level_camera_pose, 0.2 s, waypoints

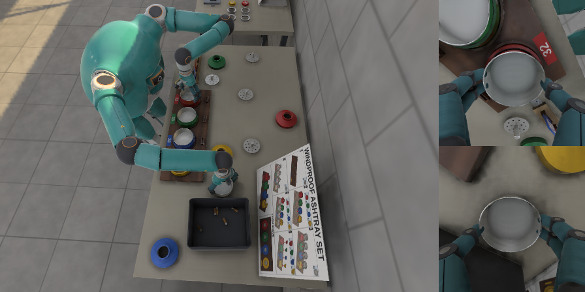R 3 959 330, 1 100 0, 80 -1 60, 84, tips 0 -54 146, 12 48 146, -12 47 147. L -161 926 800, 0 100 0, -73 1 68, 83, tips 0 54 145, 12 -46 146, -12 -46 147. Base. Camera 992, -1 88 47, 100 1 0
R501740333501600500580499560084t500500500i500500500m500500500 L460732450500600500427501568083t500500500i500500500m500500500 B500500500

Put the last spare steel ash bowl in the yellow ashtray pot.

R501740333501600500580499560068t500520499i500483499m500487499 L460734450501600499427501568069t500481500i500517499m500516499
